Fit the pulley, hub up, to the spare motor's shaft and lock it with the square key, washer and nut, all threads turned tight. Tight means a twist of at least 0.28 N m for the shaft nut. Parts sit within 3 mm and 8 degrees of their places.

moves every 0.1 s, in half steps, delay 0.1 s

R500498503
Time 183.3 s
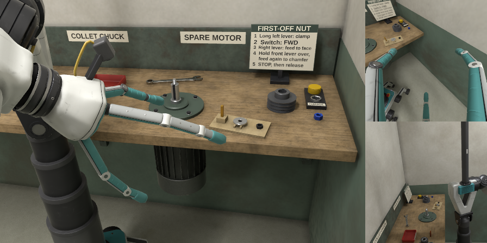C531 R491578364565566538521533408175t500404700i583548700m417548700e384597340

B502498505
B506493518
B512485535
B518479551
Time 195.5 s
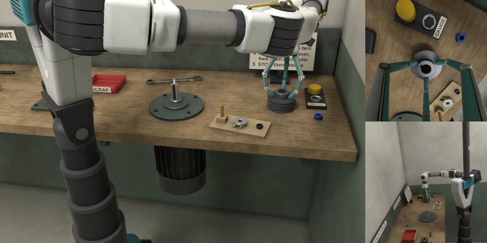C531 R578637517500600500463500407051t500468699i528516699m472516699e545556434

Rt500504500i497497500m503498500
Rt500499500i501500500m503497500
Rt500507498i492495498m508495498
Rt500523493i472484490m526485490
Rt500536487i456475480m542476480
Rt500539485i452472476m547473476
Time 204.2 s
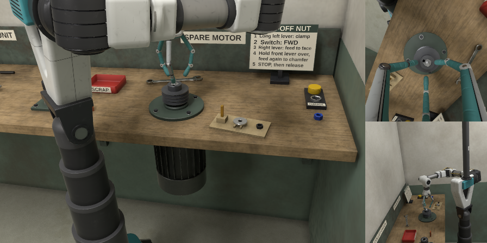C531 R489617525503599510520489597048t500470699i527516699m473515699e541548447

R589486411530520487500t500510498i487492497m513493497
R598506410510520494500t500502500i498499500m502499500
R599524416489520502500t500503501i498499501m502499501
R598538422476520510500t500508498i490494497m510494497
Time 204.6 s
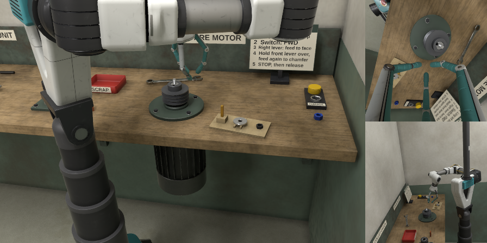C531 R506613510514595528530469590029t500479699i517510698m482510698e550545417

R589548434464518518500t500522492i472484489m527484489
R576556444460516523500t500498501i503502501m498501501
R556554460465510520500
R535548477474506515500m488508505
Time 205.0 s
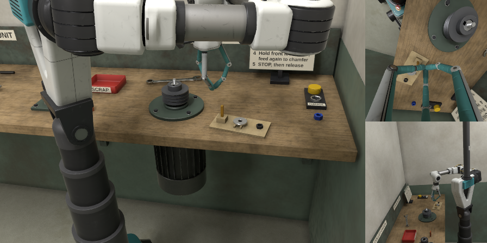C531 R519621499507599512540487591002t500490696i505502695m494502695e550547410

R516536488486504508500
R504526495493502504500
R499516498
R498508501
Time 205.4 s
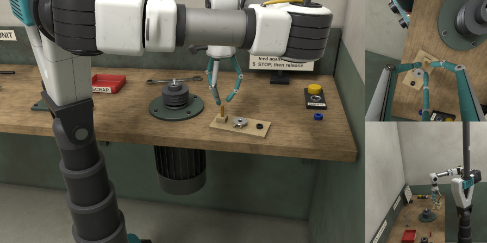C531 R524628495500600500543500590028t500480700i518511699m482510700e550551410

hold
hold
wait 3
R498504501
R498510501
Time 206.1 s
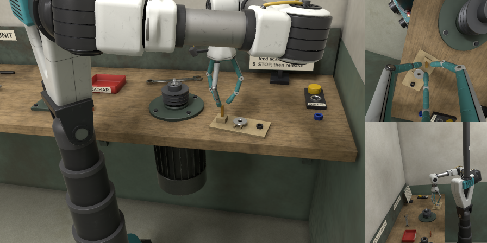C531 R524630495500600500543500590028t500480700i518511699m482510700e550551410

R500518500
R500522500
R498520501
R498516501
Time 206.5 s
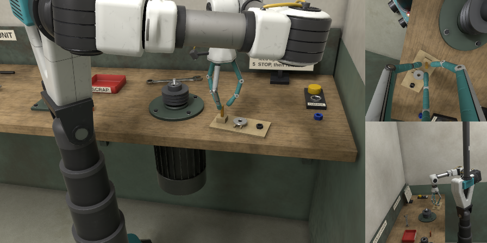C531 R524632495500600500543500590028t500480700i518511699m482510700e549552410

hold
hold
hold
hold
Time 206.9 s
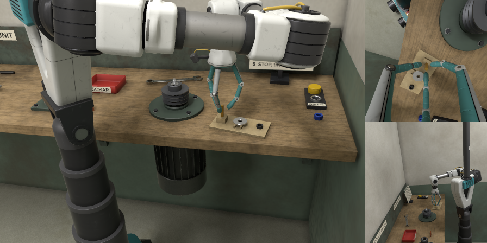C531 R524634495500600500543500590028t500480700i518511699m482510700e549553410

Rt500505500i496498500m505497500
hold
Rt500505500i496498500m505497500
Rt500505500i496498500m505497500
Rt500505500i496498500m505497500
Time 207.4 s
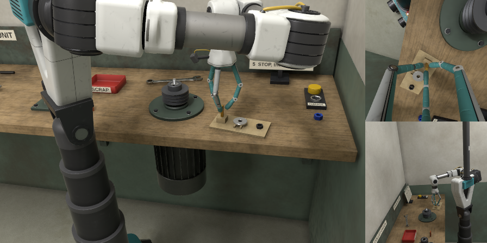C531 R524634495500600500543500590017t500486700i514508699m488507700e549554410

Rt500505500i496497500m504498500
Ri497497500
Rt500501500i500499500
Rt500504498i495497498m507496497
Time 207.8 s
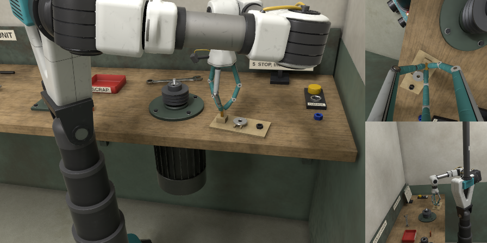C531 R524634495500600500543500590008t500491700i510506700m491505700e549554410

Rt500507497i492496496m510494496
hold
Ri491496497
Rm510496497
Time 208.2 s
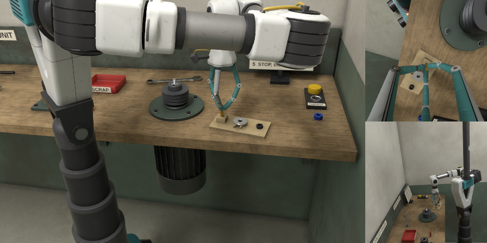C531 R524634495500600500543500590004t500493698i510505698m493503699e549554410

hold
hold
R497492502
R497482502
R493466504
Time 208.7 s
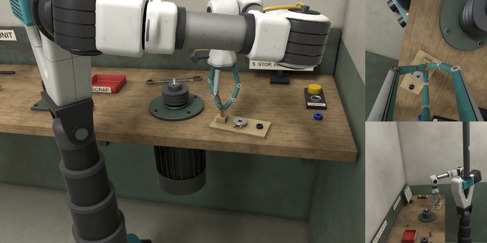C531 R524634495500600500543500590004t500493698i510505699m493503700e549553410

R484450509500498500500
R469434523500496500500
R450424537500494500500
R430422550500492500500t500504499m510497496
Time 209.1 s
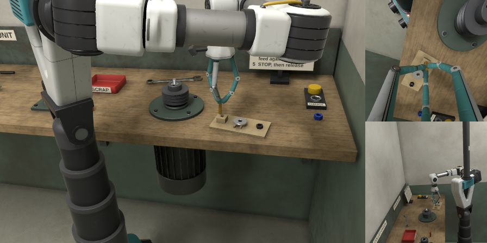C531 R523628496500600500542500591004t500493698i510505699m493503700e550551412

R416424558500490500500
R407430566500488500500
R403438568500486500500
R401446572500486500500
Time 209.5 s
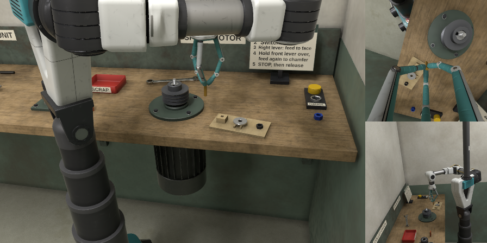C531 R510615505500600500537500593004t500493699i510505699m493503700e548545426

R401454572500486500500
R405472567500488500500
R414492560500490500500
R436514542500492500500
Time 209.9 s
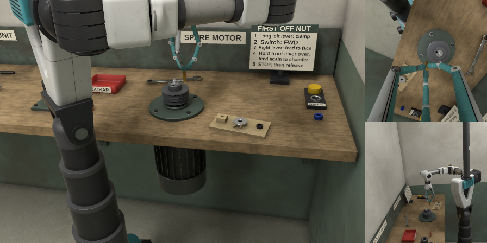C531 R492607518500600500529500596004t500493699i510505699m493503700e541541448

R461526528m511497496
R479530512
R491524505
R497518502503500501500
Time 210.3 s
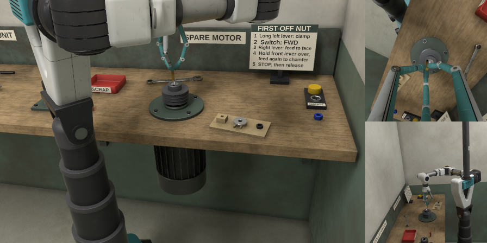C531 R486611523500600499527501596004t500493699i510505699m493504700e539543452

hold
R497506499
hold
hold
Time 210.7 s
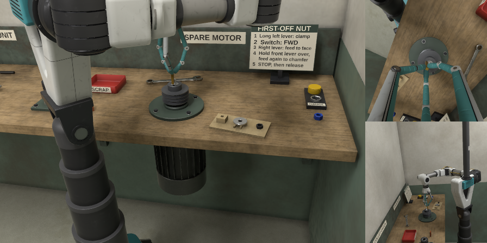C531 R486613523500600501527500596004t500493699i510505699m493504700e539545452

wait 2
R497498499501502497500
hold
R496500500504506495500t500503499i490497496
R495500499506506494500
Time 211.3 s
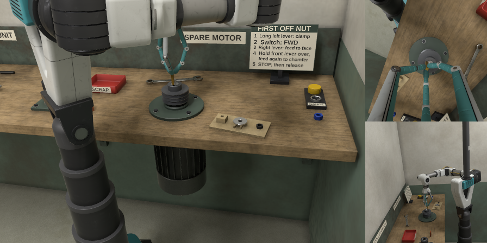C531 R486613523501600501527499596004t500493699i510505699m493504700e539545452

R495502499504506495500
R496504498502504496500
R497508499
R497510502i491497497
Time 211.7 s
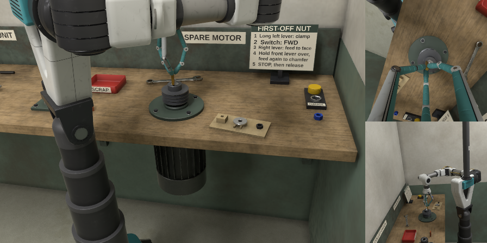C531 R486614523503600503530496595004t500493699i510505699m493504700e539544452

R497508502
R497506502
hold
hold
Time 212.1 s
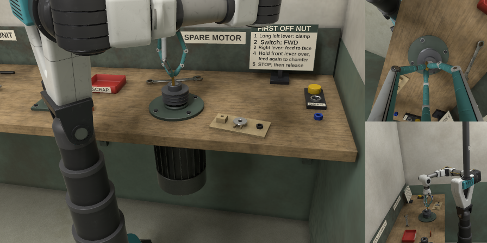C531 R486616523504600503531496595004t500493699i510505699m493504700e539545452

hold
R497502499
R497508499
R497518499
R497524499
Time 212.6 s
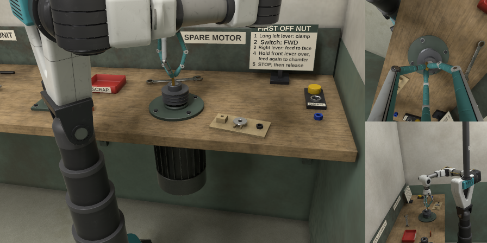C531 R486616523504600503531496595004t500493699i510505699m493504700e539546452

R498530501
R498530501
R496526500
R496518500
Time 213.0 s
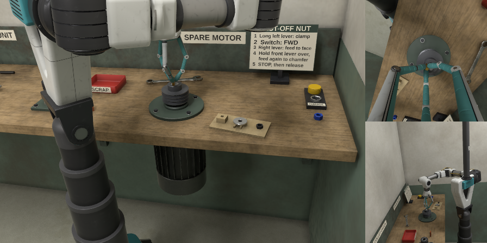C531 R486621523504600503531496595004t500493699i510505699m493504700e539548452

hold
Ri490497497m512497495
Rt500501500i493499498m508498497
hold
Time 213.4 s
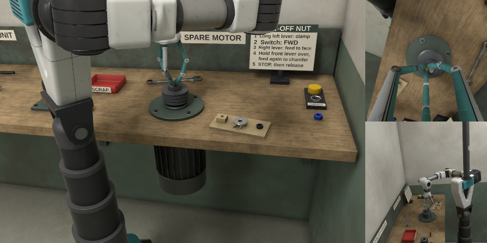C531 R486624523504600503531496595004t500493699i510505699m493504699e539549451

hold
Rt500501500i496499499m504499499
Rt500500499i500499500m501500500
Rt500499500i501500500m499500500
Rt500498500i501501500m499501500
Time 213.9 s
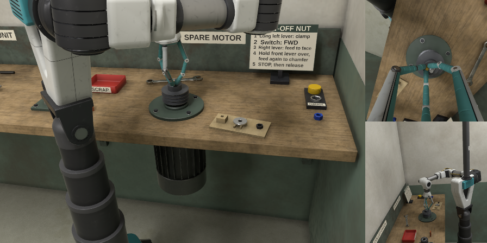C531 R486624523504600503531496595006t500493699i510506699m492504700e539549451

Rt500497500i502502499m498501499
Rt500497500i502502500m498502500
Rt500492500i506504500m493504500
Rt500492501i505503501
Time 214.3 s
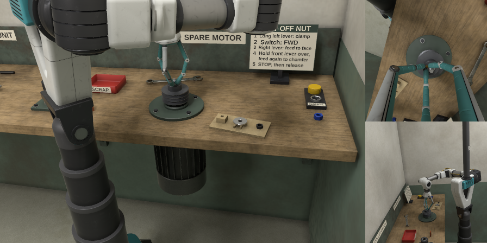C531 R486624523504600503531496595013t500489699i513507699m489506700e539549451

Ri502501501
hold
Rt500499500
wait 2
R498492501
R499482498502500499500t500498500i502501500m498501500
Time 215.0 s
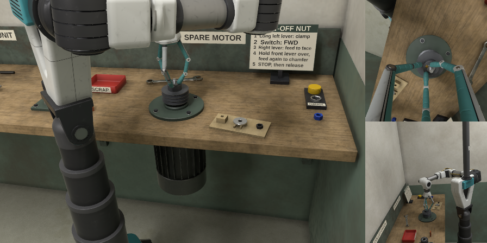C531 R486624523504600503531496595024t500481700i516509700m484509700e539549451

R506464494508500498500t500492500i507504500m493504500
R518450483516502495500t500487500i512507500m489507500
R545448462528504493500t500488500i511506500m489506500
R571460440537506488500m493504500
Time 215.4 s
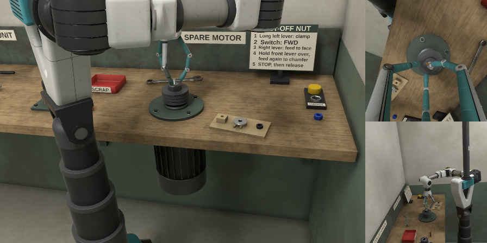C531 R487619522505600507531492595041t500472700i523513700m477513700e540547449

R599482423534508487500
R611506416525508488500
R618530417512510488500
R617544420499510491500
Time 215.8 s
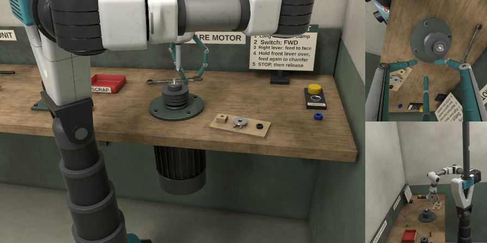C531 R502615512512596526533472590056t500466700i530517700m470517700e549544424

R616554425489510497500
R614562429481510504500
R607570437473508513500
R596574446467508522500
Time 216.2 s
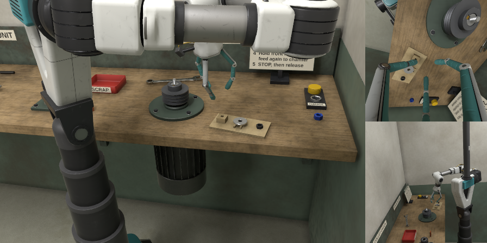C531 R525625497515597521538475589056t500466700i530517700m470517700e550548401

R573568462468506524500
R550560475472504523500
R527542487483502515500
R510530494
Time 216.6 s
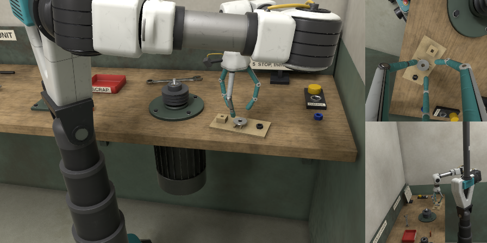C531 R536636490503600504543495590056t500466700i530517700m470517700e550551401

R501518497497500502500
R498510501
R498504501
hold
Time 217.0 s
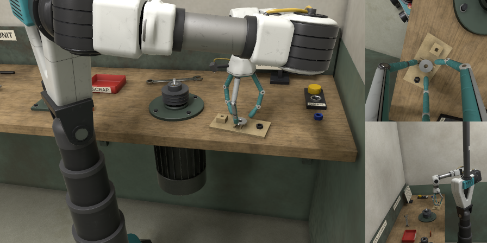C531 R538640489499600500543500590056t500466700i530517700m470517700e549553402

hold
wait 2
R498504501
R498510501
R500518500499500498500
